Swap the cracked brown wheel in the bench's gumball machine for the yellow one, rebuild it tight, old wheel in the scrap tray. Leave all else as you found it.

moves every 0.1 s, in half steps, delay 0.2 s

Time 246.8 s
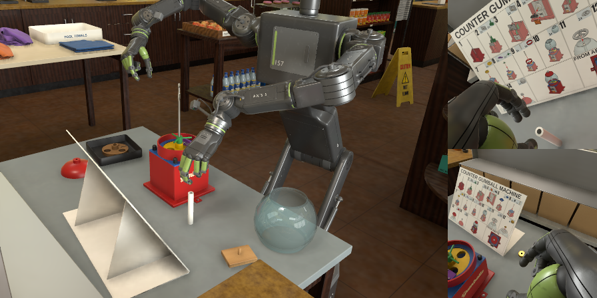C525 R437596595540587470440500420022t515521624i515573625m506543574r490541566l478539559e475539690 L486642503494600499560505580031t515476624i523431625m506430625r490460566l479461559e575571500

hold
hold
L500524500
L499550498
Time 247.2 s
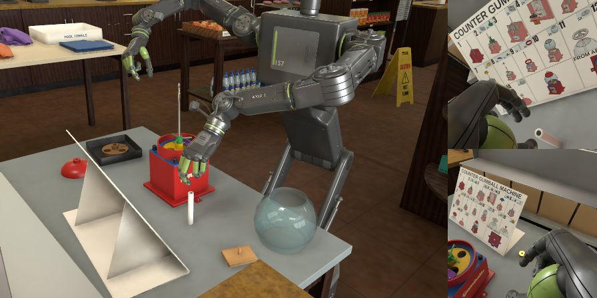C525 R437596595540587470440500420022t515521624i515573625m506543574r490541566l478539559e475539690 L486643503493600498560505580031t515476624i523431625m506430625r490460566l479461559e574572501

L499558498e486532515
L499548498e488526514
L502528499e492516509
hold
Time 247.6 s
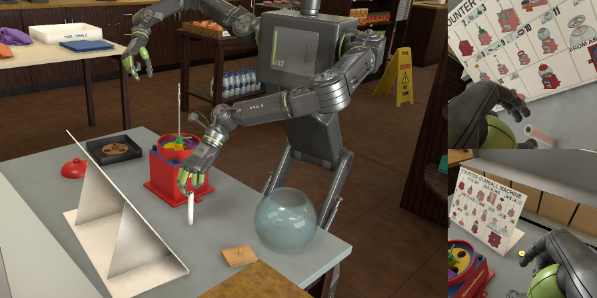C525 R437596595540587470440500420022t515521624i515573625m506543574r490541566l478539559e475539690 L485653503494600498560505580031t515476624i523431625m506430625r490460566l479461559e573577503

hold
hold
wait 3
L502496499
hold
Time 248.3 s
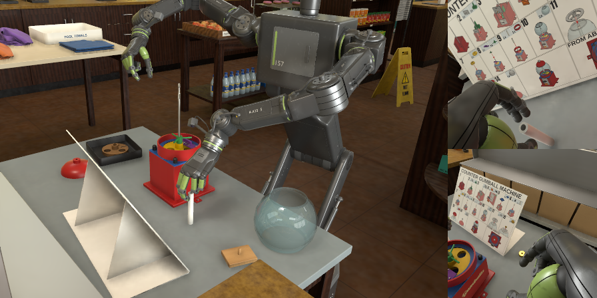C525 R437596595540587470440500420022t515521624i515573625m506543574r490541566l478539559e475539690 L485655503493600498560505580031t515476624i523431625m506430625r490460566l479461559e572579504

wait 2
Lt500490500i500511500m500511500
hold
Lt500490500i500510500m500510500
Lt500498500
Lt500498500m500502500
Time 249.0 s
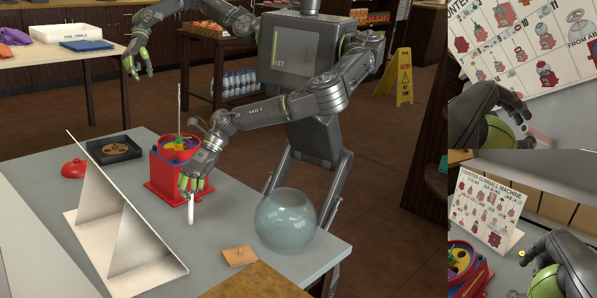C525 R437596595540587470440500420022t515521624i515573625m506543574r490541566l478539559e475539690 L485655503493600498560505580016t515470624i524438626m506438625r490460566l479461559e572578504

Li500502499r500500499
Lt501494498i500503499m500503499r500500497l500499498
Ll501500497
Lt501493498i499503499m500503498r500500497l501500497
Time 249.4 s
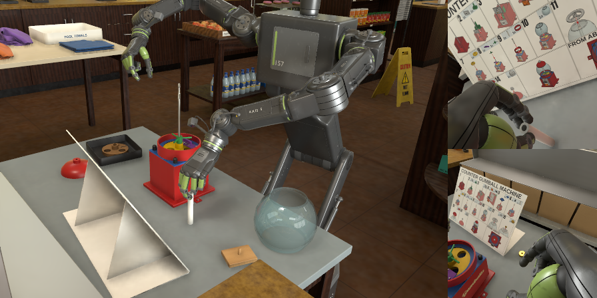C525 R437596595540587470440500420022t515521624i515573625m506543574r490541566l478539559e475539690 L485655503493600498560505580010t515467624i524443625m506441625r490460566l479461559e572578504

Lt501492498i499504499m499504498r500500497l501500498
Lt501492497i499504498l500500498
Lt501490497i499506498m500506498r500500497l500500498
Lm500506498l500500498
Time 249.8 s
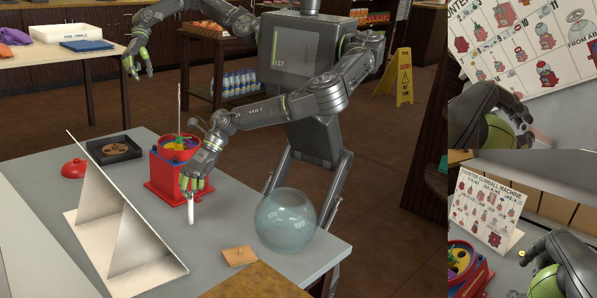C525 R437596595540587470440500420022t515521624i515573625m506543574r490541566l478539559e475539690 L485655503493600498560505580008t515465624i524443625m506442625r491460562l479461556e572578504

Lt500491498r500500497l500499498
L503494500l500499498
L503490500
L503486500t501490497i499504499r499499498l500499498
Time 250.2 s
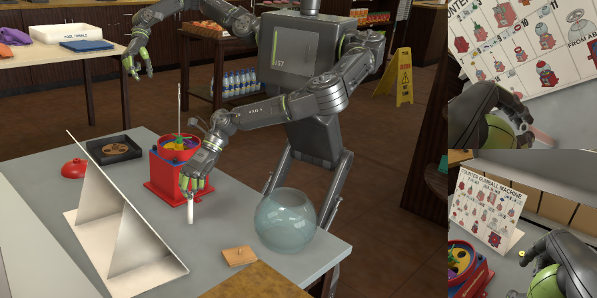C525 R437596595540587470440500420022t515521624i515573625m506543574r490541566l478539559e475539690 L485655503493600498560505580007t515466624i524444625m506443625r491460559l479460553e572578504

L503476500
L503462500499500498500
L500440510499502498500i499505498r500498499l500499500
L497418522500504500500e500452493
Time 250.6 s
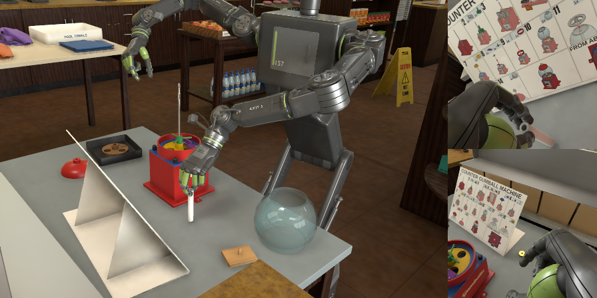C525 R437596595540587470440500420022t515521624i515573625m506543574r490541566l478539559e475539690 L485652503493600498560505580007t515465624i524444625m506443625r490459557l478459551e573577503

L494400532500506500500e492440496
L490390537500508500500e490438500
Re499500498 L491388544502510499500t500488496i499505498e491440504
L490384543500510500500i499506498m500506497e490436507
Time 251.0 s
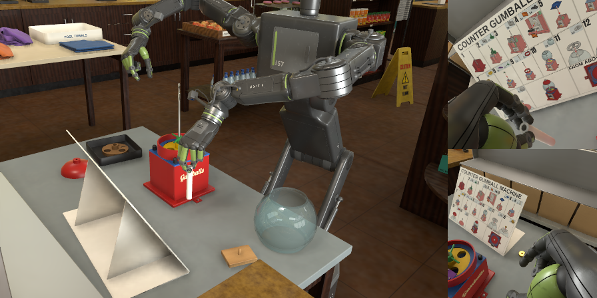C525 R437596595540587470440500420022t515521624i515573625m506543574r490541566l478539559e475539690 L484636506493600498562506578007t515465624i523444625m506443625r490458556l478458551e572567501

L491388542500508500500t500487496m500507497e487440512
L490388543500508500500t501487496e485442516
L490388543500508500500e487440520
L491386542500508500500
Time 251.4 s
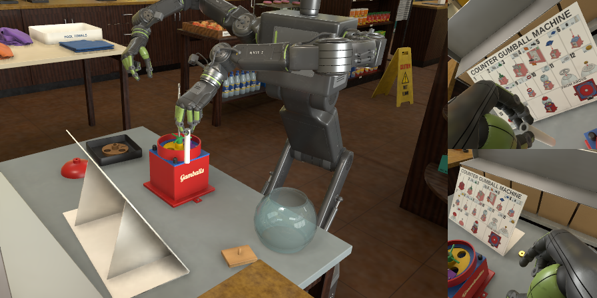C525 R437596595540587470440500420022t515521624i515573625m506543574r490541566l478539559e475538690 L481612516494600498567506574007t515465624i524444625m506443625r490457556l478458551e571554502

L491388542500510500500
L491386542500510500500
L490390547500508500500t501486495i498507497e482444536
L486396555500508500500m499508496e478440547
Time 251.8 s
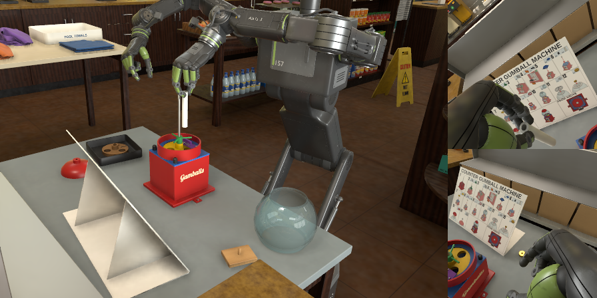C525 R437596595540587470440500420022t515521624i515573625m506543574r490541566l478539559e475538690 L478584526494600498572506569007t515465624i524444625m507443625r490457556l478458551e569541507

L483406568500508500500t501485495e476434558
L480420580500508500500i499507498e473438568
L481446574501508502500e477450562
L487488550e484474542
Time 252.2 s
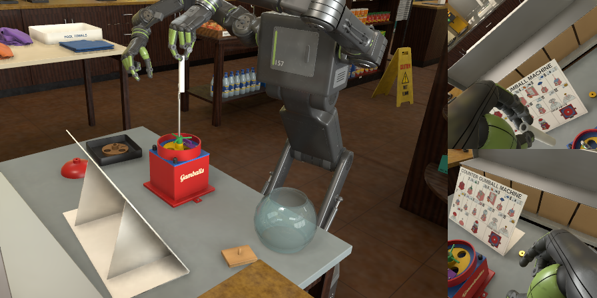C525 R437596595540587470440500420022t515521624i515573625m506543574r490541566l478539559e475538690 L474563539494600499576505564006t515465624i523444625m506443625r490457556l478458551e564528517

R503496498 L495508524500502500500e490494520
hold
L503500500
L504500499501500502500
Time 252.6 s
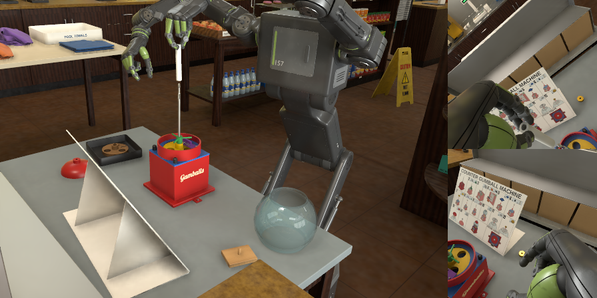C525 R437596595540587470440500420022t515521624i515573625m506543574r490541566l478539559e475538690 L471560549494600499578505562006t515465624i524444625m506443625r490457556l478458551e561521526

L504498502
hold
hold
hold
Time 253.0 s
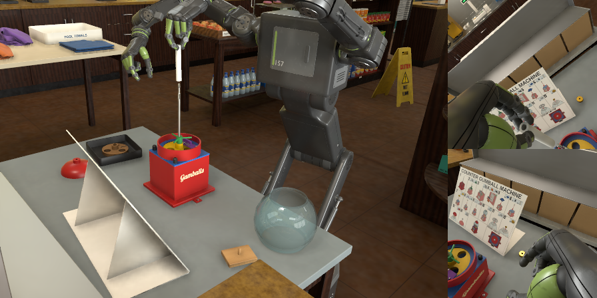C525 R437596595540587470440500420022t515521624i515573625m506543574r490541566l478539559e475538690 L471560549493600500578505562006t515465624i524444625m506443625r490457556l478458551e561521525

L506498501
hold
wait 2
L504502509500500503500
L508506517499500506500
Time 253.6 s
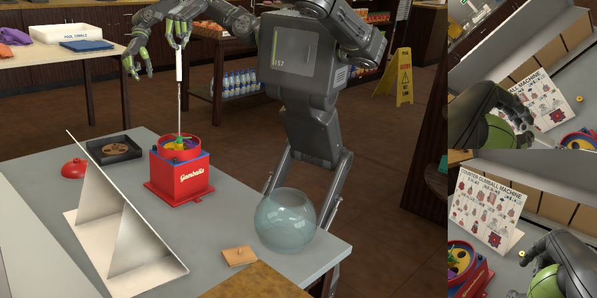C525 R437596595540587470440500420022t515521624i515573625m506543574r490541566l478539559e475538690 L471560549493600500578505562006t515465624i524444625m506443625r490457556l478458551e561521525

L507506512
L504504505
L504504502
L503504500
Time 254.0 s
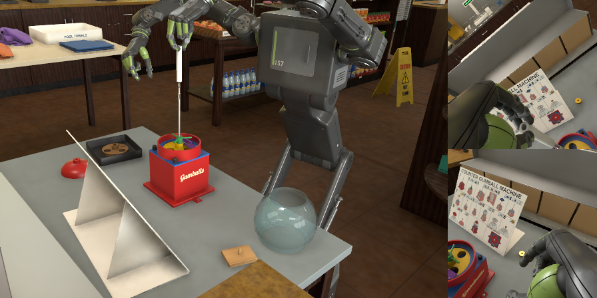C525 R437596595540587470440500420022t515521624i515573625m506543574r490541566l478539559e475538690 L472561551491600499578508562006t515465624i524444625m506443625r490457556l478458551e561521525

L503502500
L503502500
L506504501
L506506501t502485495i498508497
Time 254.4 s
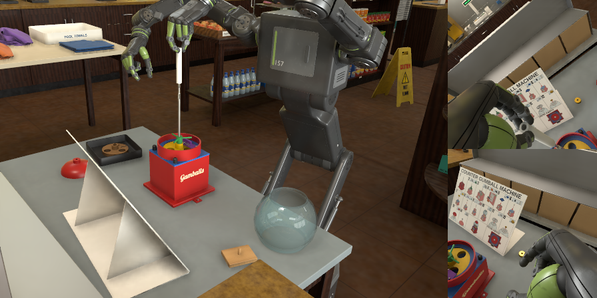C525 R437596595540587470440500420022t515521624i515573625m506543574r490541566l478539559e475538690 L471563552491600499578507562006t515465624i524444625m506443625r490457556l478458551e561522525

L503508500
L502510499
L503506500
hold
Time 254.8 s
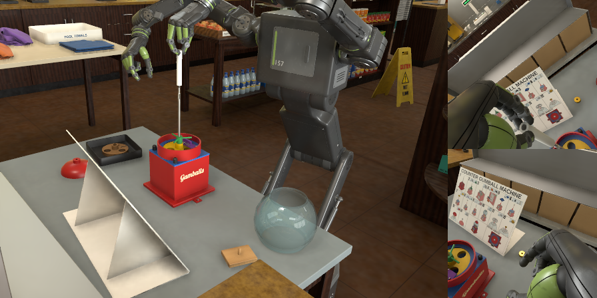C525 R437596595540587470440500420022t515521624i515573625m506543574r490541566l478539559e475538690 L472564552491600499578507562006t515465624i524445625m506443625r490457556l478458551e561522524

Lt501490497i498506498m500506498
hold
L504500499
L504518499i499506498
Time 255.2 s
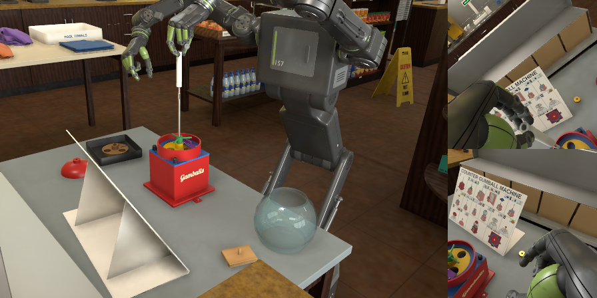C525 R437596595540587470440500420022t515521624i515573625m506543574r490541566l478539559e475538690 L471565552491600499578507562007t515465624i524444625m506443625r490457556l478458551e561523524

L504536499
L503538500t501491497i499505498m500505498
L503530500500500500500e494508502
L503522500
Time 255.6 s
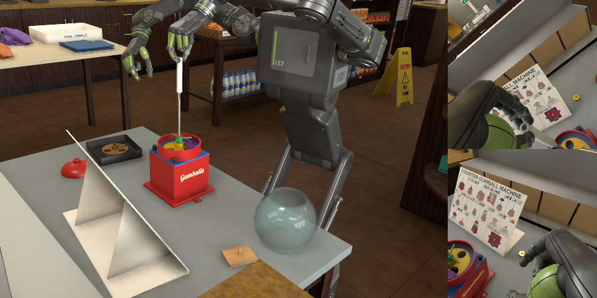C525 R437596595540587470440500420022t515521624i515573625m506543574r490541566l478539559e475538690 L472570552491600499578507562007t515465624i524444625m506443625r490457556l478458551e560525523

L503510500
L504504499t501489497
L507500500
L506502501m500505497
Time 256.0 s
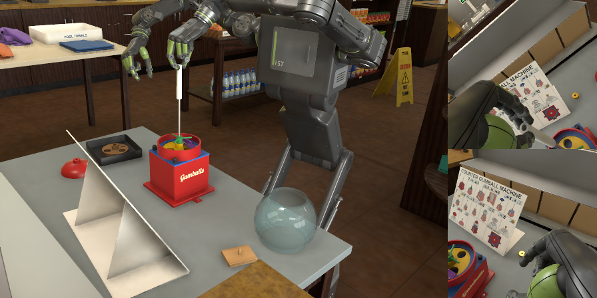C525 R437596595540587470440500420022t515521624i515573625m506543574r490541566l478539559e475538690 L471575551491600499578507562007t515466624i523444625m506443625r490457556l478458551e560526523

L502502503t501487496i499506498m500506497
Lt501486495i499507497m499507496
L501504502t501484494i498508497m499508496
L503510500i498508497
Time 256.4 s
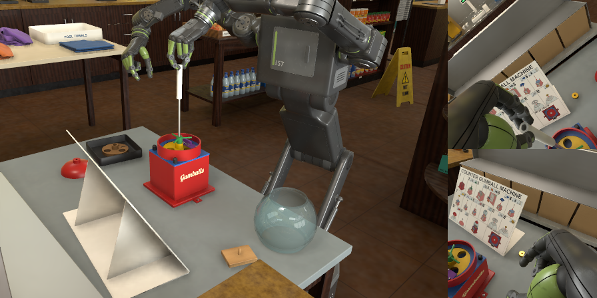C525 R437596595540587470440500420022t515521624i515573625m506543574r490541566l478539559e475538690 L472575552491600499578507562007t515465624i524444625m507443625r490457556l478458551e560526523

L504516499m500508497
L504536499e490528493
L504560499e483548488
L503580500e482562483
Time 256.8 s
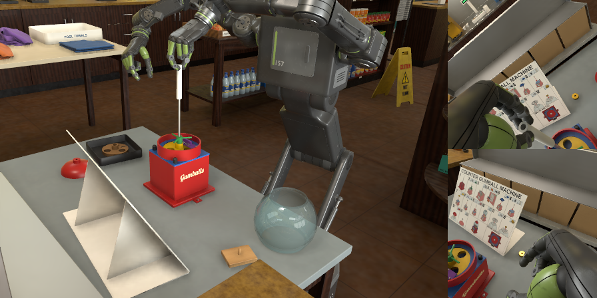C525 R437596595540587470440500420022t515521624i515573625m506543574r490541566l478539559e475538690 L472576552490600499578508562006t515465623i523444625m506443625r490457556l478458551e560527523

L502590499e481574484
L504592499e481588484
L503576500t502488496i498508497m499506497e488580487
L504556502t502491498i498507498m499505498e491560494
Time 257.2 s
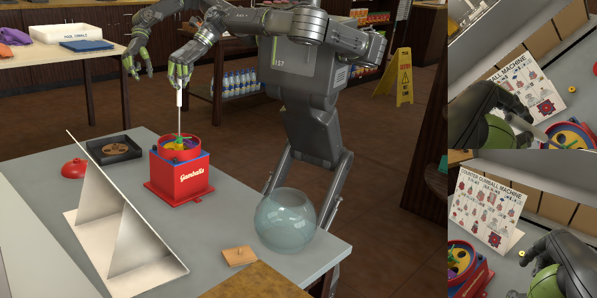C525 R437596595540587470440500420022t515521624i515573625m506543574r490541566l478539559e475538690 L472590552491600499578507562006t514464623i524444625m507443625r490457556l478458551e557539519

L504542502e493552498
L503530500t502490497m500505498
L503522500i499507497
L503512500t502492497m501503498
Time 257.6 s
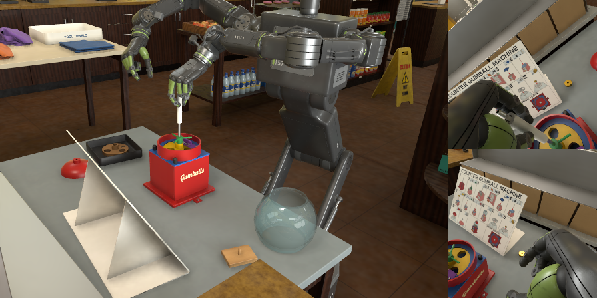C525 R437596595540587470440500420022t515521624i515573625m506543574r490541566l478539559e475538690 L472605552491600500578507562007t514465624i523443626m506444625r490457556l478458551e555553517

Lt501493498i499506498
Lt501492498i499506498
Lt502490497m500504498
Lt501492498i499505498m500503499
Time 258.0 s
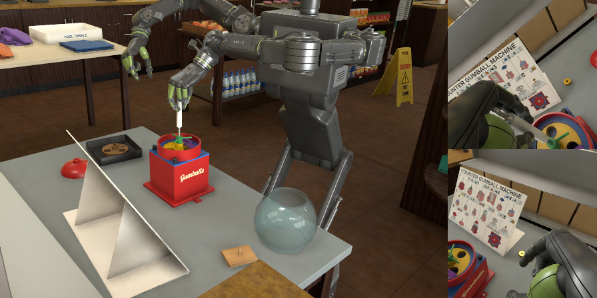C525 R437596595540587470440500420022t515521624i515573625m506543574r490541566l478539559e475538690 L472608552491600499578507562007t514466624i524444625m507444625r490457556l478458551e555556517

Lt500498499i499502499m500501499
L503496500t500501500i500499500m500499500
Lt500504500i500497500m500497500
Lt500505500i500495500m500495500
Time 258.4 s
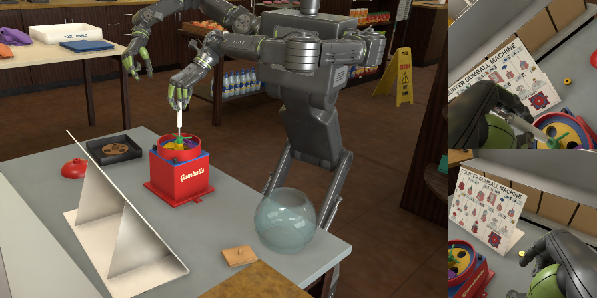C525 R437596595540587470440500420022t515521624i515573625m506543574r490541566l478539559e475538690 L472607552491600499578507562008t514466624i524443625m507443625r490457556l478458551e555556517

Lt501511500i500486500m500487500r500500503l501502502
Lt501507500i500489500m500489500r500501504l500501503
Lm500493501r500502507l501502506
Li500499500r500501504
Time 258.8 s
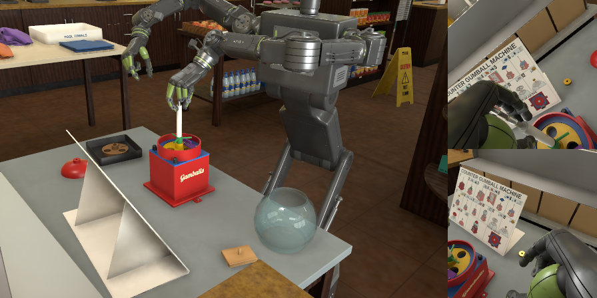C525 R437596595540587470440500420022t515521624i515573625m506543574r490541566l478539559e475538690 L472607552491600499578507562025t515474624i524434626m507434625r490458558l479459552e555556517

Lm499500500r500500504l500500503
Rt500496501i501505501m500500504 Lr500500502l500500502
Rt500487502i502515502m499503521 Lt500500501r500500502l500500502
Rt500476501i505524501m498524542 Lr500500502
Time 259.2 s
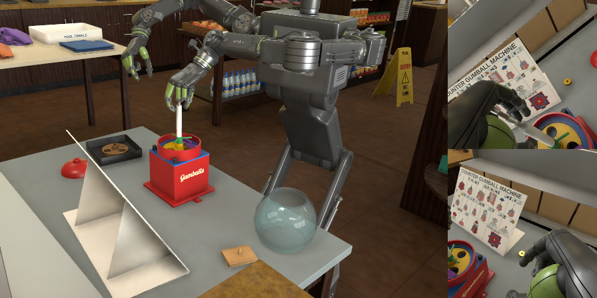C525 R437596595540587470440500420023t515521624i515573625m506543574r490541566l478539559e475538690 L472607552491600499578507562031t515476624i524430626m506430625r490459563l479460557e555556517

Rt500472498i504525498m500555545 Lr500500502
Rt500479497i507518497m501554529 Lr500501501
Rm502541509
Rm501518500
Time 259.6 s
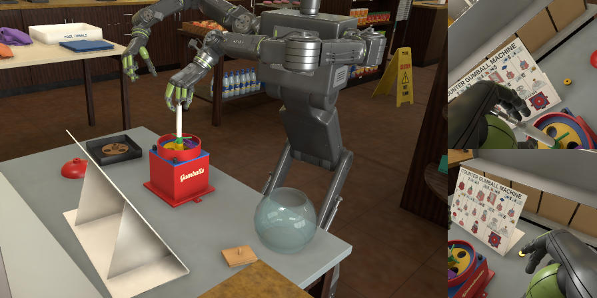C525 R437596595540587470440500420080t515494625i519600626m505578623r490541566l478539559e475538690 L472607552491600499578507562031t515476625i524430626m506430625r490459566l479461559e555556517

hold
hold
hold
hold
hold
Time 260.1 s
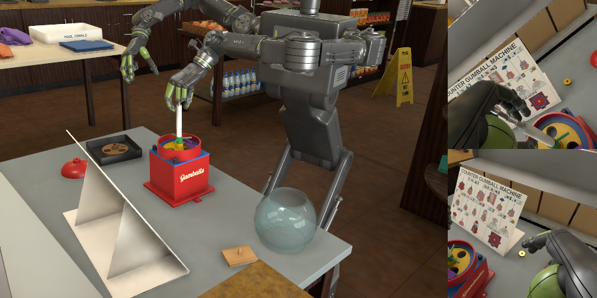C525 R437596595540587470440500420096t515488623i524606624m506606625r490541566l478539559e475538690 L472607552491600499578507562031t515476625i524430626m506430625r490460566l479461559e555556517

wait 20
Re499522506
Re497538510
Re498538511
R503498500e499532508
R504500499499500498500e498534507
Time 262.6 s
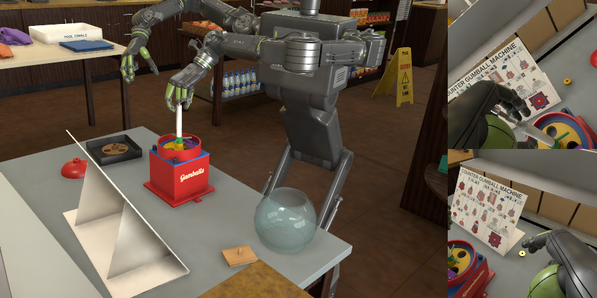C525 R437596595540587470440500420096t515488623i524606624m506606625r490541566l478539559e475542691 L472607552491600499578507562031t515476625i524430626m506430625r490460566l479461559e555556517

R504498499e496536505
Re499530506
Re497532502
Re497532502
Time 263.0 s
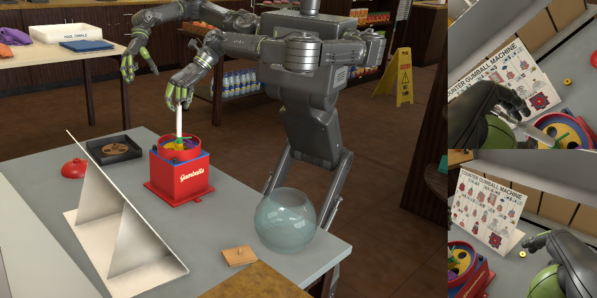C525 R437596595540586470440500420096t515488623i524606624m506606625r490541566l478539559e474549692 L472607552491600499578507562031t515476625i524430626m506430625r490460566l479461559e555556517

Re498524501
R504500499e498522501
Re498526501
R504496499e497526500 Le497500502
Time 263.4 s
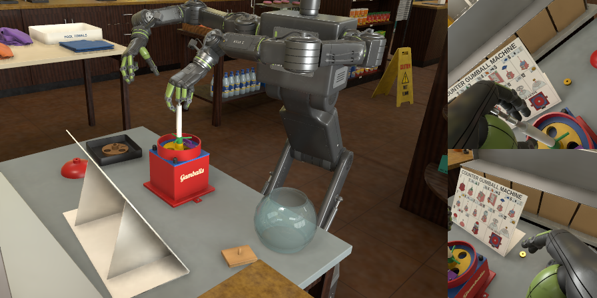C525 R437597595540587470440500420096t515488623i524606624m506606625r490541566l478539559e474555693 L472608552491600499578507562031t515476625i524430626m506430625r490460566l479461559e555556517

R504500499500498500500e496524501
Re499522498 Le497504502
R503498500499500498500e497524500 Le498496501
R504496499e500524497
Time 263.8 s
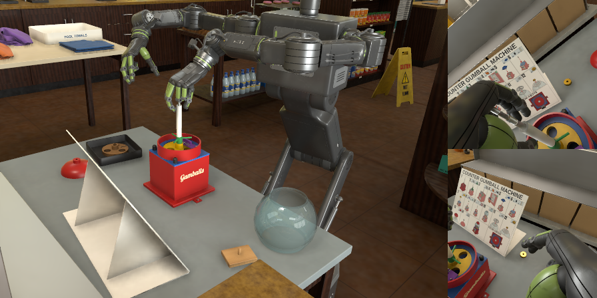C525 R437597595540587470440500420096t515488623i524606624m506606625r490541566l478539559e474560693 L472607552491600499578507562031t515476625i524430626m506430625r490460566l479461559e555556517

hold
hold
hold
hold
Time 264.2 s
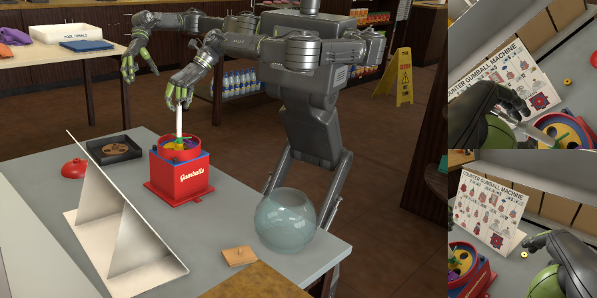C525 R437596595540586470440500420096t515488623i524606624m506606625r490541566l478539559e474565693 L472607552491600499578507562031t515476625i524430626m506430625r490460566l479461559e555555517

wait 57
R521482484500498500500t500517502i500486501m500488500 L506468501t500511500i500489500m500489500
R542464466 L508438501t500520500i500480500m500481500
R563450450500496500500i500487500m500488500 L512420499
R574440439500496500500t500504500i500496500 L518418497
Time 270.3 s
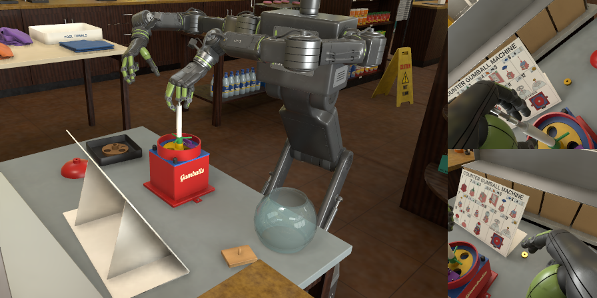C525 R439595593540586470440500420096t515491623i524603625m506604625r490541566l478539559e473565692 L472605552491600499578507562034t515477625i524428626m506428625r490460566l479461559e555554516

R581434434500494500500t500501500i500498500m500495500 L537434482501496502500
R582436433500494500500t500505500i500497500m500498500r500500499 L558460464504492505500e547466462
R584442429500496500500t500501500i500499500m500498500r500499500 L577496450506490505500e566484445
R586452428500496500500t500504500i500498500m500498500r500500499 L588526441506490505500e576510438
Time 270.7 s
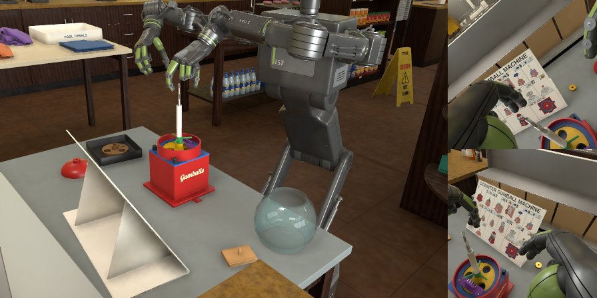C525 R451585583541587471442500419073t515504625i524590625m506592625r490541566l478539559e468562687 L474590551491600499578507562069t515495625i524411626m506411625r490460566l479461559e558547514

R589466426500494500500t500498500i500501500m500499500r500500501 L593540438506488505500
R591480424499494498500 L593540438506488508500
R590496423499494498500 L593542438506488508500
R588510424e468466404 L592542439506488505500e603532458
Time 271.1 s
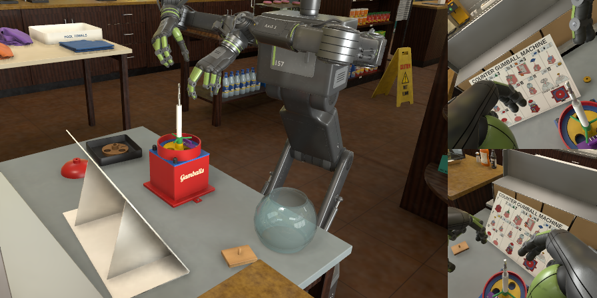C525 R472574566541587473445500416067t515507625i524588625m506589625r490540566l478539559e458557672 L493593538486599503572508569070t515496625i524411626m506411625r490460566l479461559e575547501

R588524424500496500500r500500499e473468398 L592542439506488505500e610530467
R585536426500494500500e481478392 L593540438506488505500e618534474
R580550427 L593540438506488505500e628534484
R574556429500496500500 L593540438506486508500e632532496
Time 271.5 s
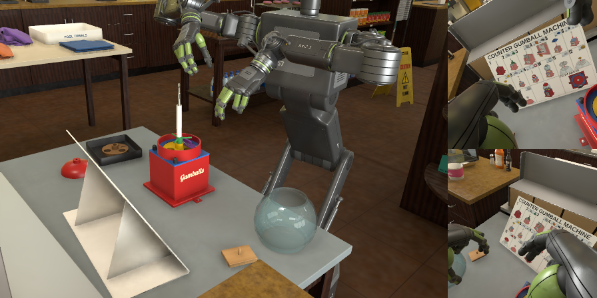C525 R491576548542587474448500414070t515505625i524589625m506589625r490540567l478539559e450550651 L513602524480598506565509576070t515496625i524411626m506411625r490460566l479461559e599555491

R565564434500496500500 L592540439506486508500
R557572440500496500500 L592540439505488506500
R546578445498496501500 L592542439506488505500
R537580452498496501500 L592540439508488507500e630506550
